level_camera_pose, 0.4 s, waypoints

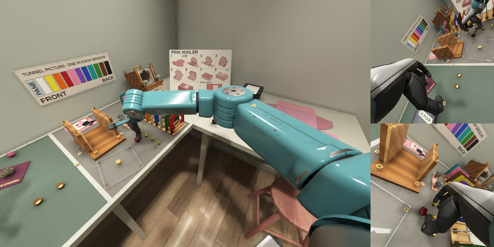R -215 415 420, 3 100 -5, -54 5 84, 23, tips 16 20 106, 17 72 108, 7 44 74. L -466 257 108, 0 100 0, 26 0 -97, 38, tips 15 -11 114, 15 -83 115, 6 -43 74. Base. Head -28 40. Camera 459, 0 64 77, 100 0 0
R446604355503600495446505584023t500500500i500500500m500500500 L384564277500600500526500403038t500500500i500500500m500500500 B500500500 E500500

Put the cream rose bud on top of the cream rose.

R446609355503600495446505584021t501502500 Lm500500499
